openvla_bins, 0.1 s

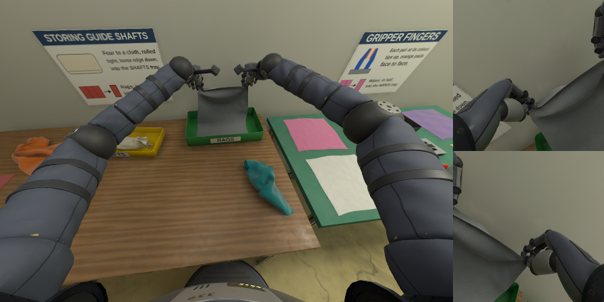R 90 -302 693, -12 32 94, -16 -94 30, 0, tips 18 47 122, 26 56 126, 5 53 125, -13 49 122, -28 51 109. L -121 -285 677, 3 31 95, 4 95 -31, 0, tips 16 -57 117, 25 -46 124, 3 -51 125, -12 -47 122, -27 -49 110. Base. Head 0 48. Camera 1365, 0 -67 -74

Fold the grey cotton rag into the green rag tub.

128 128 128 128 128 128 0 128 128 128 128 128 128 128 128 128 128 128 128 128 128 128 128 128 128 128 128 128 0 128 128 128 128 128 128 128 128 128 128 128 128 128 128 128 128 128 128 128 128
